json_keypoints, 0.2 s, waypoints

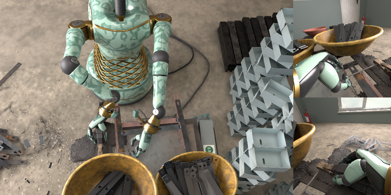R 512 -155 25, 70 9 -71, -3 -99 -15, 26, tips 13 17 105, 18 55 106, 4 56 105. L 578 -25 41, -2 -60 -80, -100 4 0, 9, tips 14 -24 90, 15 -54 92, 5 -37 62. Camera 957 -97 1184, -47 13 -87, 17 98 6
{"right": {"points": [428.3, -165.6, 110.2, 512.8, -132.1, 28.6, 511.6, -177.3, 21.6], "thumb": [13.1, 17.2, 104.7], "index": [17.8, 54.6, 105.5], "middle": [3.5, 56.2, 105.4]}, "left": {"points": [580.9, 46.9, 136.8, 563.7, -24.6, 41.0, 592.2, -25.7, 40.9], "thumb": [14.4, -24.3, 90.5], "index": [14.9, -54.3, 91.8], "middle": [4.9, -36.5, 62.5]}}

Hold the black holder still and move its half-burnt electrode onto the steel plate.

{"right": {"points": [421.1, -168.4, 103.2, 511.9, -141.1, 28.3, 511.5, -168.8, 23.0], "thumb": [15.1, 46.1, 94.7], "index": [16.8, 38.6, 99.6], "middle": [3.6, 48.2, 102.4]}, "left": {"points": [582.7, 41.6, 133.9, 565.7, -29.2, 37.5, 594.2, -30.3, 37.5], "thumb": [14.4, -24.2, 90.8], "index": [14.9, -54.4, 91.9], "middle": [4.9, -36.5, 62.0]}}
